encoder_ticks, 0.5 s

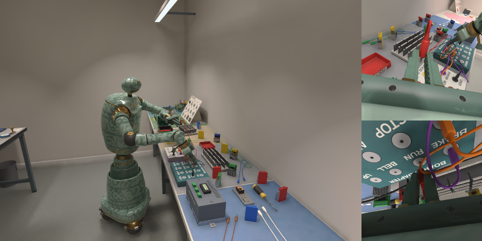R joints 67 63 -55 84 85 -71 37, 634 -453 80, 55 1 -84, -2 100 0, 10. L joints 73 23 -76 122 21 -63 -103, 518 -86 221, 70 -69 -18, -71 -70 -5, 11. Torso joints 253. Base. Camera 597 -1725 730, -4 96 -28, 100 4 -1
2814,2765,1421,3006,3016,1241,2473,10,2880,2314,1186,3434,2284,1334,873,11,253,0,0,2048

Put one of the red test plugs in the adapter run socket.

2801,2765,1421,3005,3008,1260,2471,0,2879,2313,1186,3434,2283,1334,873,0,253,0,0,2048
